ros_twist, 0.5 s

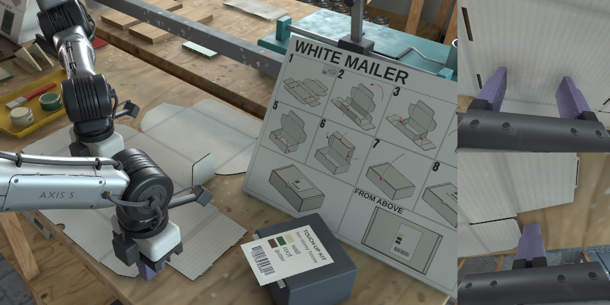R 481 -310 27, 0 1 -100, 84 -55 0, 0. L 333 -110 25, 0 1 -100, 84 -55 -1, 72. Base. Camera 660 -738 604, -11 78 -62, 99 13 0

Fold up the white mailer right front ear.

right_twist: {linear: {x: -0.007, y: 0.005, z: -0.022}, angular: {x: 0.00, y: 0.00, z: 0.00}}
right_gripper: {position: 0.000}
left_twist: {linear: {x: 0.002, y: 0.000, z: -0.019}, angular: {x: 0.00, y: 0.00, z: 0.00}}
left_gripper: {position: 0.072}
cmd_vel: {linear: {x: 0.000, y: 0.000}, angular: {z: 0.000}}
